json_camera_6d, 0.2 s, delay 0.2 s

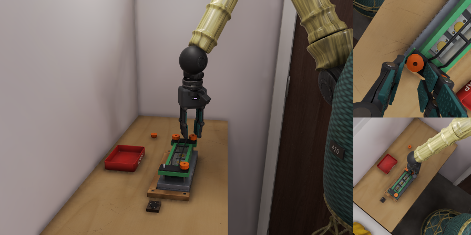R 47 44 1011, -1 94 33, -97 6 -22, 32. Camera 1364, 1 -94 -34
{"arm": {"position": [0.047, 0.044, 1.011], "rotation": [0.231, 0.327, -0.916, -0.973, 0.065, -0.223], "gripper": 0.032}}

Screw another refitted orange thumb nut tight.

{"arm": {"position": [0.057, 0.044, 1.011], "rotation": [-0.195, 0.324, -0.926, -0.981, -0.080, 0.179], "gripper": 0.023}}
